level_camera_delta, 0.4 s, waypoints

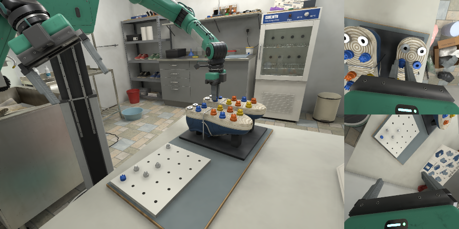R -203 74 384, 46 88 -10, 86 -42 30, 110. L 187 271 840, 0 100 0, 65 0 76, 17. Base. Camera 439, -3 38 92, 100 7 0

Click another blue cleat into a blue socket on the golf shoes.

R499500500 L500499500500500500515 B500500500
